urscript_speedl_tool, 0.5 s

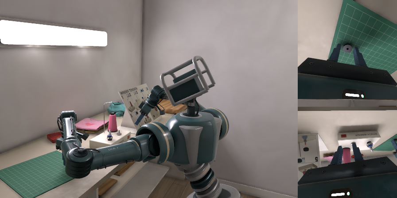R -51 420 1304, -52 85 10, -18 0 -98, 31. L -350 527 1020, 0 100 0, -49 0 -87, 40. Base. Camera 553, 1 21 98, 100 -3 0

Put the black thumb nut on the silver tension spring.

speedl(in_tool([0.000, 0.000, 0.000, 0.00, 0.00, 0.00]), a=5) # right
rq_move(184) # right
speedl(in_tool([-0.001, 0.001, 0.010, 0.00, 0.00, 0.00]), a=5) # left
rq_move(163) # left
set_base([0.000, 0.000, 0.000])
